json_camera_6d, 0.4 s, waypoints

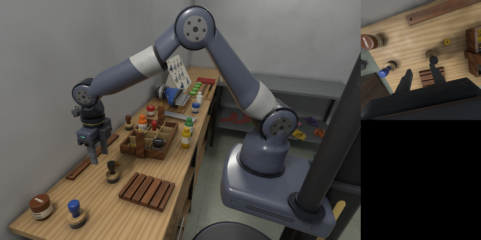R -271 120 669, -5 89 45, 25 -43 87, 47. Base. Camera 564, 5 -89 -45
{"arm": {"position": [-0.271, 0.120, 0.669], "rotation": [-0.968, -0.151, 0.200, 0.247, -0.429, 0.869], "gripper": 0.047}, "base": [0.000, 0.000, 0.000]}

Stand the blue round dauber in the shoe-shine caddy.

{"arm": {"position": [-0.301, 0.205, 0.551], "rotation": [-0.968, -0.151, 0.200, 0.246, -0.425, 0.871], "gripper": 0.047}, "base": [0.000, 0.000, 0.000]}
